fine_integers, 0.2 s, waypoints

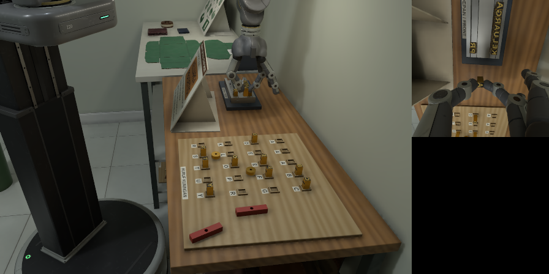R 490 377 926, 0 0 -100, 85 53 -1, 9, tips 0 -18 175, 30 96 176, 0 15 177, -30 96 176. Base. Camera 842 -622 1372, -38 76 -53, 89 45 0
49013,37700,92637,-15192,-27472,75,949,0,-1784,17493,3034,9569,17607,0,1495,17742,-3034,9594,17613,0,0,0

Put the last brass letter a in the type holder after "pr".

43157,43695,92637,-15091,-27585,-19,0,0,-753,17102,3034,9555,17612,0,-42,17114,-3034,9579,17623,7,0,-2
